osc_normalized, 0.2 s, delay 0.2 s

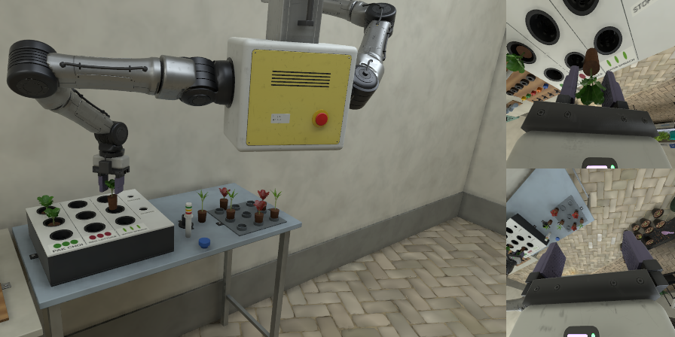R 545 -248 654, 0 0 -100, 0 -100 0, 94. L 204 467 215, -10 4 -99, -42 -91 1, 38. Base. Camera -1007 407 706, 90 -29 -33, -29 -96 7

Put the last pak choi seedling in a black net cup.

[0.000, 0.000, 0.000, 0.000, 0.000, 0.000, -1.00, -0.132, 0.257, -0.023, 0.000, 0.000, 0.000, 0.21, 0.000, 0.000, 0.000]
